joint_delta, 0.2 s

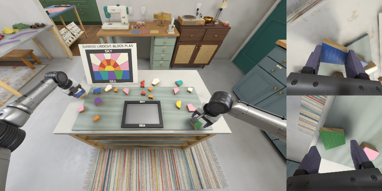R joints 83 64 -90 114 85 -85 103, 463 -324 808, 0 1 -100, 80 61 0, 66. L joints 79 46 -81 53 91 -75 -123, 675 456 793, 19 -15 -97, 76 -60 24, 52. Torso joints 255. Base. Head 0 52. Camera 235 0 1318, 62 0 -78, 0 -100 0

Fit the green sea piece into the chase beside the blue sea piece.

R499500500500499501500500 L519503481505513496503494 B500500500
